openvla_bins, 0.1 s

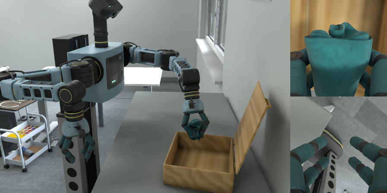R -225 196 970, 1 95 33, -88 16 -44, 33, tips 19 -25 131, 19 25 131, -19 24 131, -19 -24 131. L 201 143 1124, 11 99 -6, -96 12 24, 21, tips 19 18 131, 19 -19 131, -19 -19 130, -19 18 131. Base. Camera 639, -1 -95 -32

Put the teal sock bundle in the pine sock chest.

128 128 128 128 128 128 76 128 128 128 128 128 128 128 128 128 128 128 128 128 134 130 128 128 128 42 128 128 128 128 128 128 128 128 128 128 128 128 128 128 128
